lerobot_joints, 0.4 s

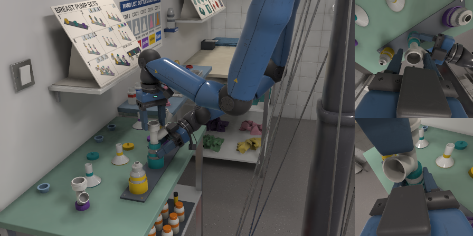R joints -26 -4 71 85 -24 -96, 467 77 887, 56 73 -39, 79 -61 0, 47. L joints -19 10 99 0 -110 -21, 469 80 993, 0 0 -100, -65 -76 0, 57. Torso joints 831. Base. Camera 44 1126 1485, 28 -88 -39, -95 -30 -2
{"right_j1.pos": -26.3, "right_j2.pos": -3.7, "right_j3.pos": 70.9, "right_j4.pos": 85.4, "right_j5.pos": -24.0, "right_j6.pos": -95.6, "right_grip.pos": 50, "left_j1.pos": -19.2, "left_j2.pos": 10.3, "left_j3.pos": 99.3, "left_j4.pos": 0.1, "left_j5.pos": -109.6, "left_j6.pos": -21.1, "left_grip.pos": 61, "t1.pos": 831.0, "forward.pos": 0.0, "left.pos": 0.0, "turn_left.pos": 0.0}

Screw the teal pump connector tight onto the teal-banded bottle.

{"right_j1.pos": -26.3, "right_j2.pos": -3.7, "right_j3.pos": 70.8, "right_j4.pos": 85.2, "right_j5.pos": -24.0, "right_j6.pos": -95.5, "right_grip.pos": 39, "left_j1.pos": -19.2, "left_j2.pos": 10.3, "left_j3.pos": 99.4, "left_j4.pos": 0.1, "left_j5.pos": -109.6, "left_j6.pos": 25.0, "left_grip.pos": 61, "t1.pos": 831.0, "forward.pos": -0.1, "left.pos": 0.1, "turn_left.pos": 0.0}
